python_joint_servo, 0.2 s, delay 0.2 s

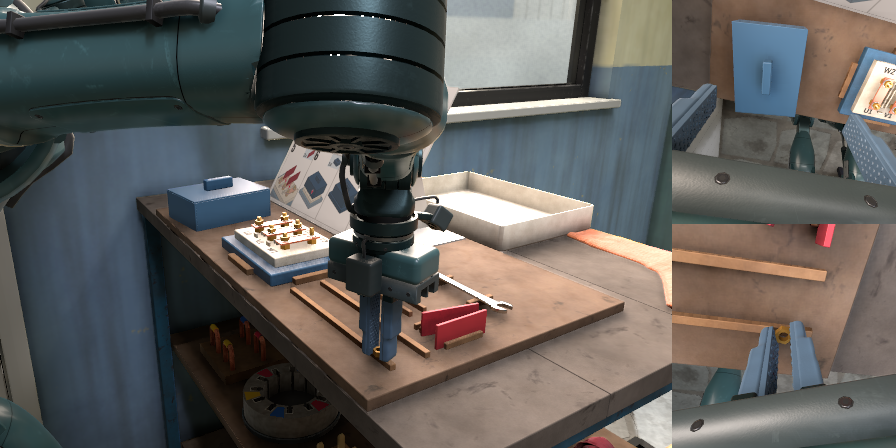R joints 102 57 -120 112 -91 69 33, 415 -266 35, -1 0 -100, 35 -94 0, 12. L joints 108 52 -89 83 -81 106 -147, 498 321 266, 0 0 -100, 0 -100 0, 110. Torso joints 386. Base. Camera 79 -711 355, 50 81 -31, 85 -53 0
right.servo_j([1.781, 0.990, -2.093, 1.948, -1.586, 1.211, 0.572])
right.gripper.move(0.012)
left.servo_j([1.883, 0.904, -1.547, 1.454, -1.405, 1.859, -2.565])
left.gripper.move(0.110)
torso.move(0.386)
base.move(0.000, 0.000, 0.000)

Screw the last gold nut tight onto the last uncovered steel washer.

right.servo_j([1.798, 0.996, -2.083, 1.955, -1.571, 1.232, 0.569])
right.gripper.move(0.009)
